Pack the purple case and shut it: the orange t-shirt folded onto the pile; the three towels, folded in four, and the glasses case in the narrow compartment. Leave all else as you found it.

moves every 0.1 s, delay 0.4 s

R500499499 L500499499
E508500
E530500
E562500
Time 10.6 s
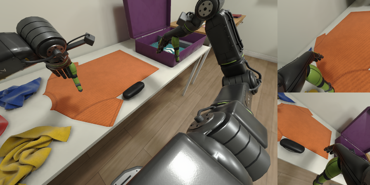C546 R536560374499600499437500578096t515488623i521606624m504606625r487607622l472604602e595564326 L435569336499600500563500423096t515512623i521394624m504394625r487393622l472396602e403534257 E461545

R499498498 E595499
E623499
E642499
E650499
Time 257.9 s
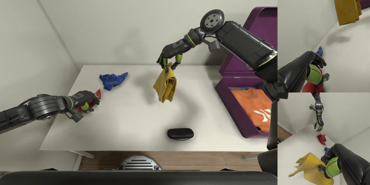C552 R534583350493600500400493502005t516527624i521547624m503547623r488547622l472587610e609554298 L444618322506599513459514410026t515474625i521433625m504432625r487432622l472430609e369564249 E500552

hold
hold
hold
hold
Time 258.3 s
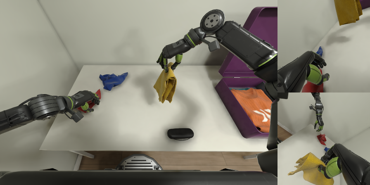C552 R534583350493600500400493502005t516527624i521547624m503547623r488547622l472587610e609554298 L444618322506599513459514410026t515474625i521433625m504432625r487432622l472430609e369564249 E500552

hold
hold
hold
hold
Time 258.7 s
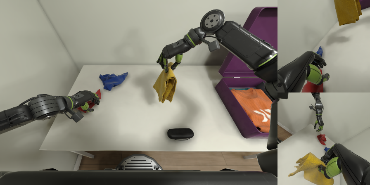C552 R534583350493600500400493502005t516527624i521547624m503547623r488547622l472587610e609554298 L444618322506599513459514410026t515474625i521433625m504432625r487432622l472430609e369564249 E500552

hold
hold
hold
hold
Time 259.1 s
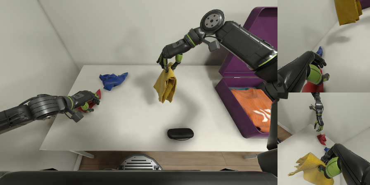C552 R534583350493600500400493502005t516527624i521547624m503547623r488547622l472587610e609554298 L444618322506599513459514410026t515474625i521433625m504432625r487432622l472430609e369564249 E500552

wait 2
B500499500
B500496500
B500490500
L502498498 B500484500
B501479500
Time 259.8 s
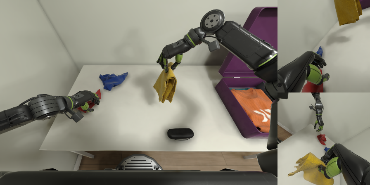C552 R534583350493600500400493502005t516527624i521547624m503547623r488547622l472587610e609554298 L444618322506599513459514410026t515474625i521433625m504432625r487432622l472430609e369564249 E500552

L504498499 B501474500
B501469500
B501464500
B501459500
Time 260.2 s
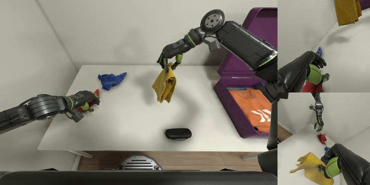C552 R535583350494600500400494502005t516527624i521546624m503547623r488547622l472587610e609554297 L445618322506599513459514410026t515474625i521433625m504432625r487432622l472430609e369564249 E500552

B501455499
B501450499
B501447500
B501443500
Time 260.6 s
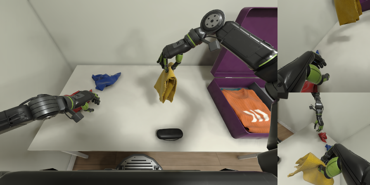C552 R535583350493600500400493502005t516527624i521546624m503547623r488547622l472587610e609554297 L444618322506599513459514410026t515474625i521433625m504432625r487432622l472430609e370564249 E500552

B501440500
B501437500
B501435500
B502433499
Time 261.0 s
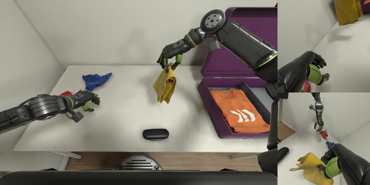C552 R535583350493600500400493502005t516527624i521546624m503547623r488547622l472587610e606554297 L444618322506599513459514410026t515474625i521433625m504432625r487432622l472430609e367564249 E500552

B502432499
B502431500
B501430500
B501429500
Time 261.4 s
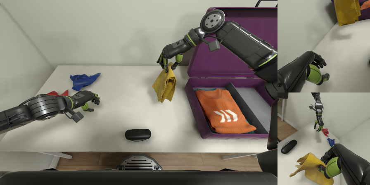C552 R534583350493600500400493502005t516527624i521546624m503547623r488547622l472587610e609554298 L444618322506599513459514410026t515474625i521433625m504432625r487432622l472430609e370564249 E500552

B501429499
B502430499
B502432500
B502433500
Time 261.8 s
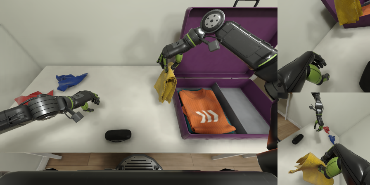C552 R534583350493600500400493502005t516527624i521546624m503547623r488547622l472587610e609554297 L444618322506599513459514410026t515474625i521433625m504432625r487432622l472430609e370564249 E500552

B501434500
B501438499
R500498498500500500500 B501440500
B502442500
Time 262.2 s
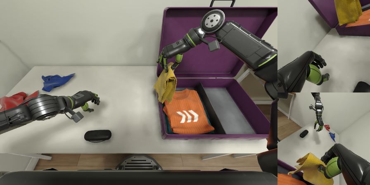C552 R534583350493600500400493502005t516527624i521546624m503547623r488547622l472587610e604554298 L444618322506599513459514410026t515474625i521433625m504432625r487432622l472430609e365564249 E500552

B501446500
B501451499
B501455500
R497498498 B501459500
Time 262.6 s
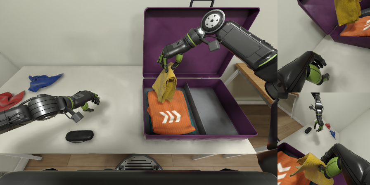C552 R534583350493600500400493502005t516527624i521546624m503547623r488547622l472587610e605554298 L444618322506599513459514410026t515474625i521433625m504432625r487432622l472430609e366564249 E500552

B501464500
B501469500
B501474500
B500479500
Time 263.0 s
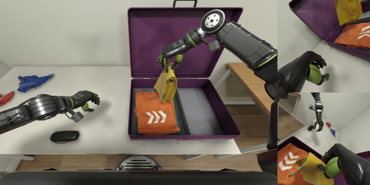C552 R534583350493600500400493502005t516527624i521546624m503547623r488547622l472587610e606554297 L444618322506599513459514410026t515474625i521433625m504432625r487432622l472430609e367564249 E500552

B500484500
B500490500
B500495500
hold
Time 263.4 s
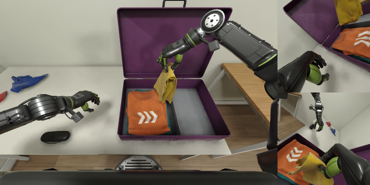C552 R534583350493600500400493502005t516527624i521546624m503547623r488547622l472587610e607554298 L444618322506599513459514410026t515474625i521433625m504432625r487432622l472430609e367564249 E500552

hold
hold
hold
hold
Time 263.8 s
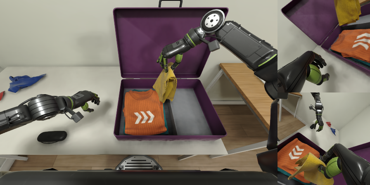C552 R534583350493600500400493502005t516527624i521546624m503547623r488547622l472587610e608554298 L444618322506599513459514410026t515474625i521433625m504432625r487432622l472430609e369564249 E500552

hold
hold
hold
hold
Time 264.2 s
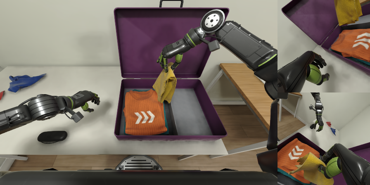C552 R534583350493600500400493502005t516527624i521546624m503547623r488547622l472587610e609554298 L444618322506599513459514410026t515474625i521433625m504432625r487432622l472430609e369564249 E500552

hold
R506499502500503500500
R511499505500507500500
R517499508500510500500
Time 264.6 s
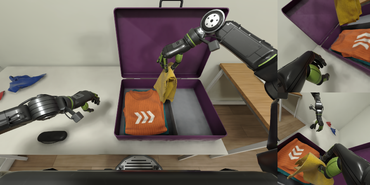C552 R534583350493600500400493502005t516527624i521546624m503547623r488547622l472587610e609554298 L444618322506599513459514410026t515474625i521433625m504432625r487432622l472430609e369564249 E500552

R521500510501512500500
R524500512501515500500
R524500513500516500500
R523500512500516500500
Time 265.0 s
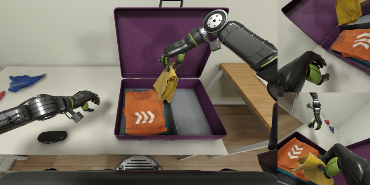C552 R537583352493600500401493509005t515527624i521546624m503547623r488547622l472587610e610554297 L444618322506599513459514410026t515474625i521433625m504432625r487432622l472430609e369564249 E500552

R523501512500517500500
R523501511501517500500t506538484
R522501511501517500500
R521501510500516500500e507495492
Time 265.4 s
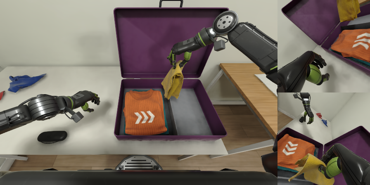C552 R547583358493600502405493530005t514527624i521546624m503548624r488547622l472587610e614554293 L444618322506599513459514410026t515474625i521433625m504432625r487432622l472430609e369564249 E500552

R520501510500516500500
R519500509501517500500
R518501508501517500500
R517502507500516500500
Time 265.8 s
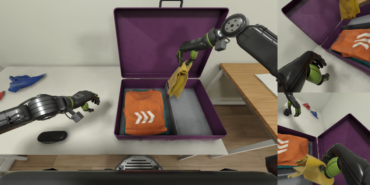C552 R556584363494600504415493553005t512528624i521546624m503548624r488547622l472587610e618554288 L444618322506599513459514410026t515474625i521433625m504432625r487432622l472430609e369564249 E500552

R517502507500516500500
R516502507500517500500t509537483m502490495
R516502507501517500500
R515502506501516499500
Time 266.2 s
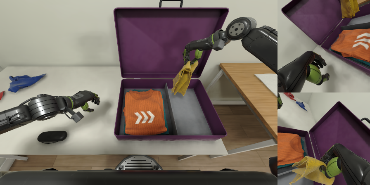C552 R564585367495600505428493569004t511528624i521546624m503549624r488547622l472587610e620553285 L444618322506599513459514410026t515474625i521433625m504432625r487432622l472430609e369564249 E500552

R515503506500516499500
R514503506500517500500
R514503506501517500500
R513504505501517500500
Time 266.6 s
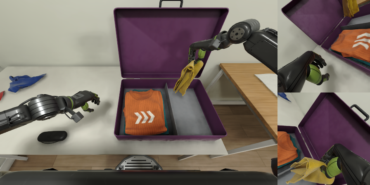C552 R571587370496600506447493585003t509529623i521545624m502549625r488547622l472587610e622553282 L444618322506599513459514410026t515474625i521433625m504432625r487432622l472430609e369564249 E500552

R512504504500516500500
R510504503500515500500e499498502
R509503502500513500500e499497502
R506501501500510500500t512536484
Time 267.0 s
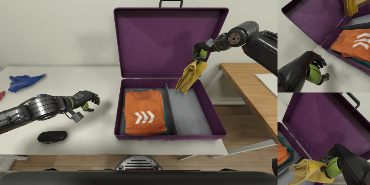C552 R578589374498600507472493596002t508529623i521544624m502549625r488547622l472587610e623553282 L444618322506599513459514410026t515474625i521433625m504432625r487432622l472430609e369564249 E500552

R504501501500508499500
R502500500
hold
hold
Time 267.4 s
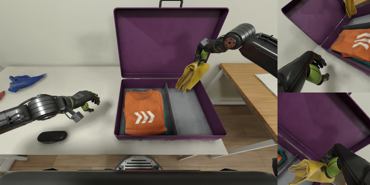C552 R582591375499600507493493599002t507530623i521544623m502549625r487547622l472587610e623552282 L444618322506599513459514410026t515474625i521433625m504432625r487432622l472430609e369564249 E500552

hold
hold
hold
R500499499500501501500
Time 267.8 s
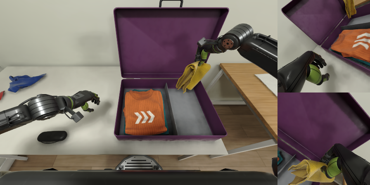C552 R583591376501600507498493600002t506530623i521544623m502549625r487547622l472587610e622552282 L444617322506599513459514410026t515474625i521433625m504432625r487432622l472430609e369564249 E500552

hold
hold
hold
hold
hold
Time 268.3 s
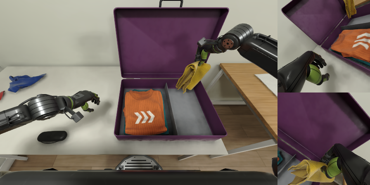C552 R583591376501600507498493600002t506530623i521544623m502549625r487547622l472587610e622552282 L444617322506599513459514410026t515474625i521433625m504432625r487432622l472430609e369564249 E500552

hold
hold
hold
hold
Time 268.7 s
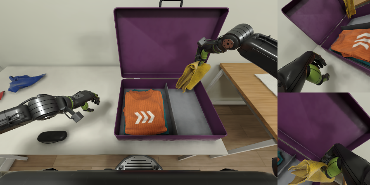C552 R583591376500600507499493600002t506530623i521544623m502549625r487547622l472587610e622552282 L444617322506599513459514410026t515474625i521433625m504432625r487432622l472430609e369564249 E500552

hold
hold
hold
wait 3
R501501503
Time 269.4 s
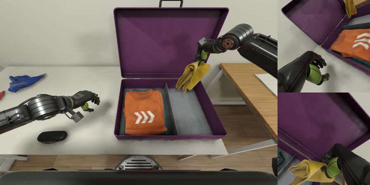C552 R583591376500600507499493600002t506530623i521544623m502549625r487547622l472587610e622552282 L444617322506599513459514410026t515474625i521433625m504432625r487432622l472430609e369564249 E500552

R501504507
R502507511
R503510514
R503512515
R503514515
R502515512
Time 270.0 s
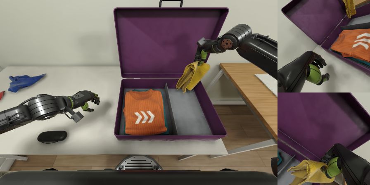C552 R583592377500600507498493600002t506530623i521544623m502549625r487547622l472587610e621553283 L444617322506599513459514410026t515474625i521433625m504432625r487432622l472430609e369564249 E500552

R502516510
R501517507
R500519506
R500520505
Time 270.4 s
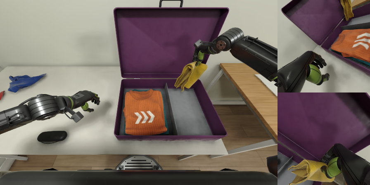C552 R584598384500600507498493600002t506530623i521544623m502549625r487547622l472587610e618555287 L444617322506599513459514410026t515474625i521433625m504432625r487432622l472430609e369564249 E500552

R499521504
R500520502e496505504
R500520499
R501518494
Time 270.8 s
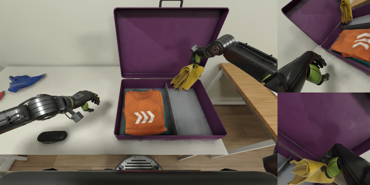C552 R585606388500600507499493600002t506530623i521544623m502549625r487547622l472587610e616558290 L444617322506599513459514410026t515474625i521433625m504432625r487432622l472430609e369564249 E500552

R501518488
R500517485
R500516484
R500515483
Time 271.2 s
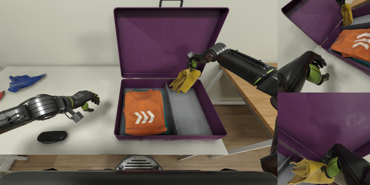C552 R585614389500600507499493600002t506530623i521544623m502549625r487547622l472587610e614561291 L444617322506599513459514410026t515474625i521433625m504432625r487432622l472430609e369564249 E500552

R501514483
R501513482
R501512483500500500500
R500507489
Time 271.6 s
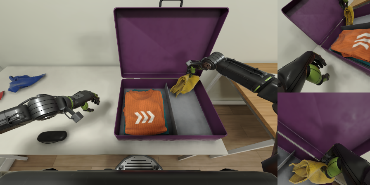C552 R585622385500600507499493600002t506530623i521544623m502549625r487547622l472587610e617564287 L444617322506599513459514410026t515474625i521433625m504432625r487432622l472430609e369564249 E500552

hold
hold
R499498499
hold
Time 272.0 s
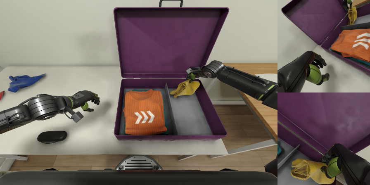C552 R585629377500600507499493600002t506530623i521544623m502549625r487547622l472587610e620566283 L444617322506599513459514410026t515474625i521433625m504432625r487432622l472430609e369564249 E500552

hold
hold
R500506493
R501514486
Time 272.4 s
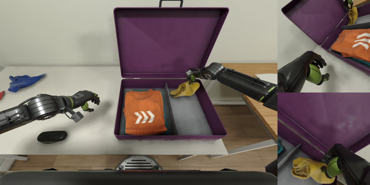C552 R585630376500600507498493600002t506530623i521544623m502549625r487547622l472587610e621566282 L444617322506599513459514410026t515474625i521433625m504432625r487432622l472430609e369564249 E500552

R501518482
R501517482
R500517482
R500517483
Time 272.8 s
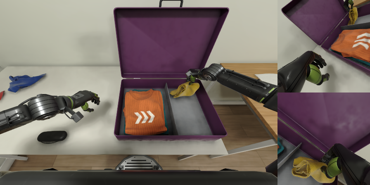C552 R585631375500600507498493600002t506530623i521544623m502549625r487547622l472587610e621566282 L444617322506599513459514410026t515474625i521433625m504432625r487432622l472430609e369564249 E500552

R500516483
R500516482
R501515481
R501515481e503503492
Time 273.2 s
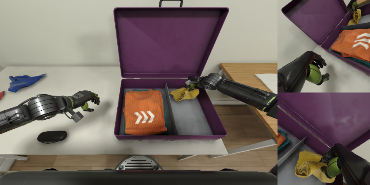C552 R585640367500600507499493600002t506530623i521544623m502549625r487547622l472587610e623569277 L444617322506599513459514410026t515474625i521433625m504432625r487432622l472430609e369564249 E500552

R500516481e503502492
R500516481e503503492
R500516481499500499500
R500515481498500500500
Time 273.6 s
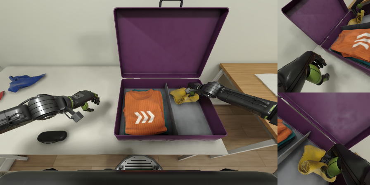C552 R585647359500600507498493600002t506530623i521544623m502549625r487547622l472587610e625571273 L444617322506599513459514410026t515474625i521433625m504432625r487432622l472430609e369564249 E500552

R500513483497500500500
R500511485496500500500
R500509488496500500500
R501506491
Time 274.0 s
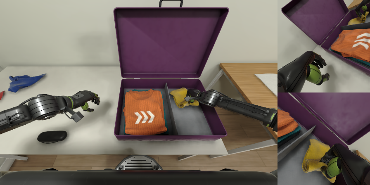C552 R585654351500600506498494600002t506530623i521544623m502549625r487547622l472587610e626572269 L444617322506599513459514410026t515474625i521433625m504432625r487432622l472430609e369564249 E500552

R501503495499500500500
hold
R499499499
hold
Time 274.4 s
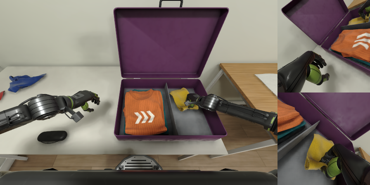C552 R585659346500600501498499600002t506530623i521544623m502549625r487547622l472587610e627573268 L444617322506599513459514410026t515474625i521433625m504432625r487432622l472430609e369564249 E500552

hold
hold
hold
hold
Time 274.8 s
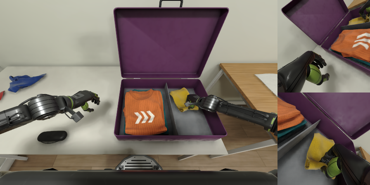C552 R585660345500600500498500600002t506530623i521544623m502549625r487547622l472587610e627574267 L444617322506599513459514410026t515474625i521433625m504432625r487432622l472430609e369564249 E500552

hold
R499499498501501500500
R498499495503502500500
R498499492505502499500
R497499490506502499500
R497500488506503500500
R497500488507503500500
R496500488508503500500
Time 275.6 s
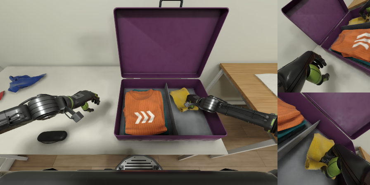C552 R585659344500600502499498600002t506530623i521544623m502549625r487547622l472587610e627574266 L444617322506599513459514410026t515474625i521433625m504432625r487432622l472430609e369564249 E500552

R495500488508503500500
R496500488507503500500
R497499490506503500500
R497499492505502500500
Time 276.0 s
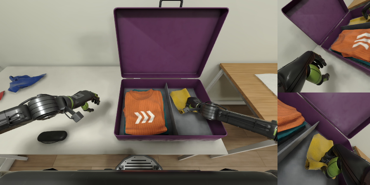C552 R584660340501599511503489599002t506530623i521544623m502549625r487548622l472587610e628576262 L444617322506599513459514410026t515474625i521433625m504432625r487432622l472430609e369564249 E500552

R498499494503502500500m503489494
R499499496502501500500
hold
hold
